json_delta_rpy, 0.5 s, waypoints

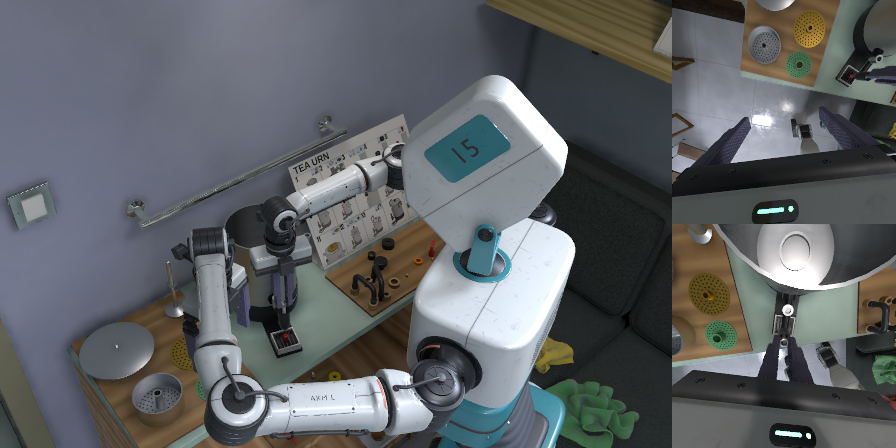R 512 -18 160, 0 0 -100, -61 -79 0, 15. L 478 240 291, 0 0 -100, 0 -100 0, 128. Base. Camera -160 923 1384, 37 -66 -65, -86 -51 1

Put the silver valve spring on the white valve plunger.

{"right": {"position": {"x": 0.1, "y": -0.2, "z": -23.2}, "grip": 0.20}}
